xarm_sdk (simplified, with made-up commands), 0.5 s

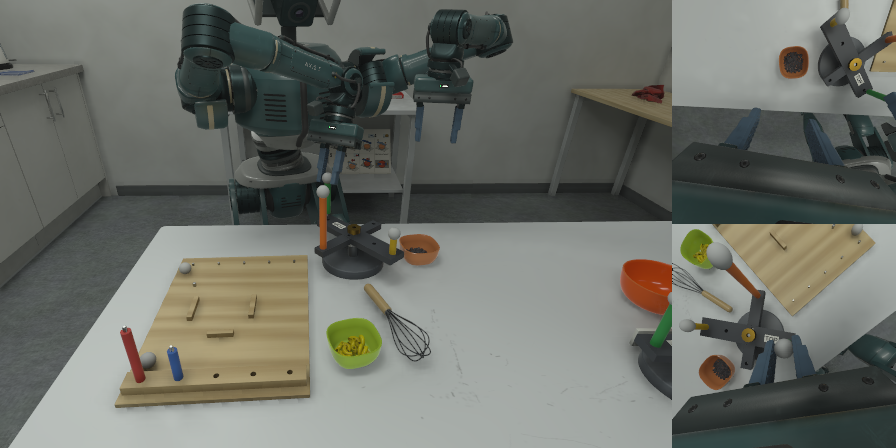R 317 5 928, 29 -29 -91, -70 -72 0, 23. L 379 228 1021, 0 0 -100, -46 -89 0, 64. Base. Camera 1106 -262 1265, -83 30 -48, 34 94 1
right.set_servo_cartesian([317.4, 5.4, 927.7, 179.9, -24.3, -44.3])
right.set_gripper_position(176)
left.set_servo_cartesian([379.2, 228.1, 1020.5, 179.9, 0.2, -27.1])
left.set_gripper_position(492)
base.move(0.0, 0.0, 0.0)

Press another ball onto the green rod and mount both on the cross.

right.set_servo_cartesian([316.2, 6.0, 908.7, 179.8, -24.5, -44.2])
right.set_gripper_position(84)
left.set_servo_cartesian([379.5, 227.9, 1020.3, 179.9, 0.2, -27.1])
base.move(-0.2, 0.0, 0.0)
